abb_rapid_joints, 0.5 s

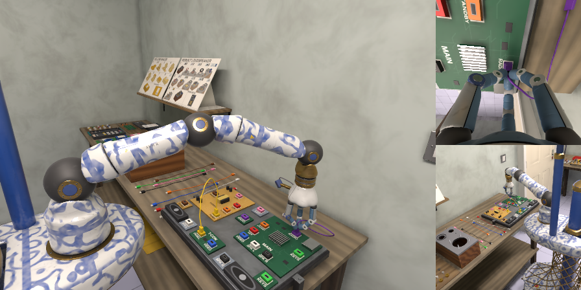R joints 11 68 -37 47 36 73 -14, 636 -265 89, 1 0 -100, 91 -42 1, 2, tips 0 -11 147, 7 6 146, -6 4 145. Torso joints 563. Base. Camera 17 -637 588, 57 75 -33, 80 -60 2
MoveAbsJ [11.0,67.8,-37.2,47.3,36.0,73.0,-13.7], vmax, fine, tool0;
g_MoveTo 2.2;
Set_thumb [0.0,-10.6,146.7];
Set_index [7.3,5.6,146.3];
Set_middle [-6.4,4.1,144.7];
Set_torso [563.4];
Set_base [0.0,0.0,0.0];

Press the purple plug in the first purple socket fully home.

MoveAbsJ [11.2,67.7,-37.1,46.9,35.9,73.5,-13.7], vmax, fine, tool0;
g_MoveTo 0.0;
Set_thumb [0.0,-11.4,145.8];
Set_index [5.1,3.0,145.2];
Set_middle [-6.0,3.5,145.7];
Set_base [0.0,-0.1,0.0];
